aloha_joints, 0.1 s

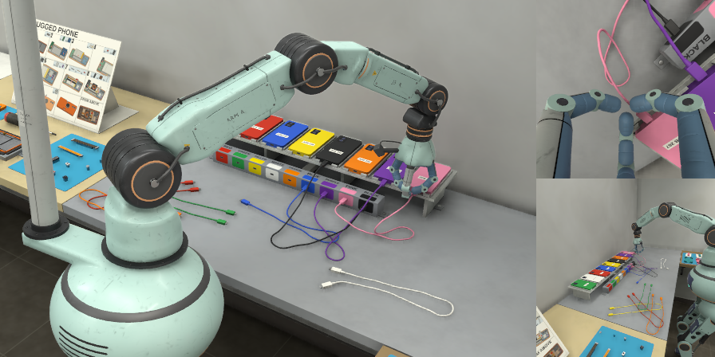R joints 32 60 56 1 65 -38, 535 -349 103, -10 2 -100, 99 10 -9, 13, tips 0 -15 132, 12 7 133, -12 8 133. Torso joints 312. Base. Camera -861 -740 1019, 74 41 -53, 48 -87 0
[0.557, 1.040, 0.981, 0.015, 1.141, -0.664, 0.09, 0.000, -0.015, 0.132, 0.012, 0.007, 0.133, -0.012, 0.008, 0.133, 0.312, 0.000, 0.000, 0.000]

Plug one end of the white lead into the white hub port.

[0.578, 0.887, 1.273, 0.021, 0.990, -0.924, 0.11, 0.000, -0.016, 0.132, 0.013, 0.007, 0.133, -0.014, 0.008, 0.133, 0.312, 0.000, 0.000, 0.000]
